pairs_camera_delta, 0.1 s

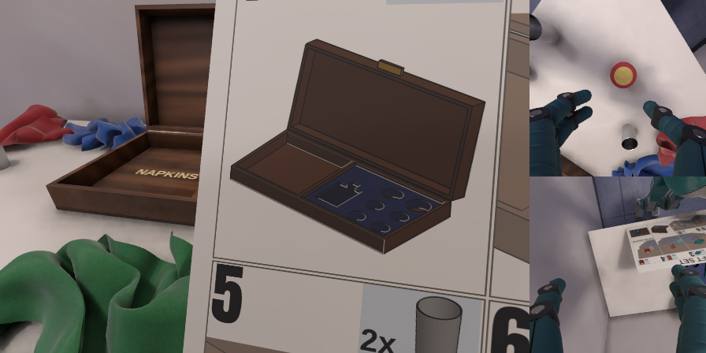R 436 -231 -142, 0 88 48, -95 -14 26, 126, tips 0 -75 146, 12 74 147, -12 74 147. L -567 -75 303, 0 88 48, -57 -39 72, 63, tips 0 41 145, 12 -40 146, -12 -39 147. Base. Head 17 29. Camera 204, 0 -88 -48

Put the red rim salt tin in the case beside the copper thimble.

R: position x=+0 y=+0 z=+0 | L: position x=-22 y=+17 z=+6 rotation rx=+0.0 ry=-0.1 rz=+0.2 grip=+1 thumb thumb_x=+0 thumb_y=+0 thumb_z=+0 index index_x=+0 index_y=+0 index_z=+0 middle middle_x=+0 middle_y=+0 middle_z=+0 | head pan=-0.1 tilt=-0.1
